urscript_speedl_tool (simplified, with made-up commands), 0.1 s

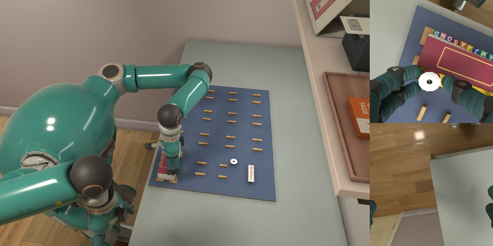R -163 681 321, 0 100 0, 27 0 96, 126, tips 0 -75 146, 12 74 147, -12 74 147. L -48 864 665, 0 100 0, -17 0 99, 24, tips 0 21 145, 12 -20 146, -12 -20 146. Base. Camera 1754, 0 70 71, 100 0 0

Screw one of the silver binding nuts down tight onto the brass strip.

right: speedl(in_tool([0.000, 0.000, 0.000, 0.00, 0.00, 0.00]), a=5)
right: rq_move(0)
right: set_thumb([0.000, 0.000, 0.000])
right: set_index([0.000, 0.000, 0.000])
right: set_middle([0.000, 0.000, 0.000])
left: speedl(in_tool([0.006, -0.003, -0.003, 0.00, 0.00, -2.23]), a=5)
left: rq_move(205)
left: set_thumb([0.000, 0.013, 0.002])
left: set_index([0.000, 0.000, 0.000])
left: set_middle([0.000, 0.000, 0.000])
set_base([0.000, 0.000, 0.00])
